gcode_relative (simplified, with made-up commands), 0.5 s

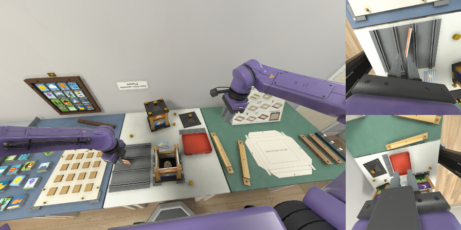R 449 -289 303, 0 0 -100, -100 3 0, 22. L 384 222 120, 0 -1 -100, 94 -34 0, 17. Base. Camera 129 -8 701, 67 -8 -74, -11 -99 0

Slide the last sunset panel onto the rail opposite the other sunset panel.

T2 G91 G1 X0.8 Y4.2 Z-3.2 A0.1 B0.1 C1.0 S16.6
